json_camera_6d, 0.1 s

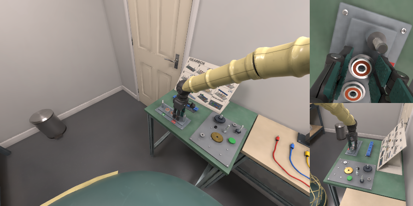R 159 83 795, -1 72 69, -71 49 -51, 36. Camera 640, 0 -73 -69
{"arm": {"position": [0.159, 0.083, 0.795], "rotation": [0.707, 0.492, -0.508, -0.708, 0.486, -0.513], "gripper": 0.036}}

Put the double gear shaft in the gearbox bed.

{"arm": {"position": [0.159, 0.078, 0.790], "rotation": [0.707, 0.492, -0.508, -0.707, 0.486, -0.513], "gripper": 0.036}}
